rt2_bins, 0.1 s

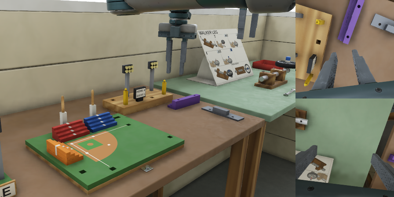R 472 -501 266, 0 0 -100, 0 100 0, 128. L 564 -90 151, 0 0 -100, -94 -34 0, 36. Base. Camera -19 803 367, 59 -75 -29, -78 -63 4

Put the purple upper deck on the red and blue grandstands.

0 128 128 128 128 128 128 0 126 114 115 128 128 107 184 128 128 128
